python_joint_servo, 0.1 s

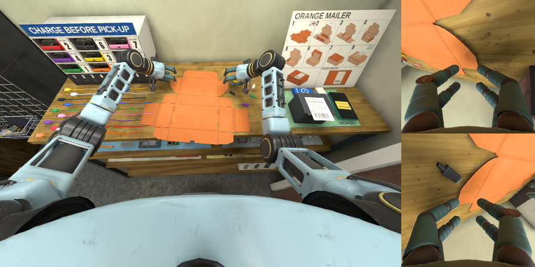R joints 40 2 2 71 32 -80 -94, 673 -154 893, 50 49 -72, -20 87 46, 30, tips 19 -23 131, 19 23 131, -19 23 131, -19 -23 131. L joints 53 22 -37 62 61 -60 -90, 700 137 894, 51 -48 -71, 36 87 -33, 30, tips 19 23 131, 19 -23 131, -19 -23 131, -19 23 131. Torso joints 671. Base. Camera 120 -1 1352, 48 -1 -88, -2 -100 0
right.servo_j([0.699, 0.038, 0.038, 1.244, 0.559, -1.391, -1.633])
right.gripper.move(0.030)
right.move_thumb(0.019, -0.023, 0.131)
right.move_index(0.019, 0.023, 0.131)
right.move_middle(-0.019, 0.023, 0.131)
right.move_ring(-0.019, -0.023, 0.131)
left.servo_j([0.924, 0.379, -0.644, 1.077, 1.073, -1.044, -1.568])
left.gripper.move(0.030)
left.move_thumb(0.019, 0.023, 0.131)
left.move_index(0.019, -0.023, 0.131)
left.move_middle(-0.019, -0.023, 0.131)
left.move_ring(-0.019, 0.023, 0.131)
torso.move(0.671)
base.move(0.000, 0.000, 0.000)

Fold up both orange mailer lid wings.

right.servo_j([0.690, 0.033, 0.035, 1.229, 0.561, -1.368, -1.643])
right.move_index(0.019, 0.024, 0.131)
left.servo_j([0.912, 0.370, -0.649, 1.070, 1.067, -1.027, -1.571])
left.move_index(0.019, -0.023, 0.132)
left.move_ring(-0.019, 0.023, 0.132)
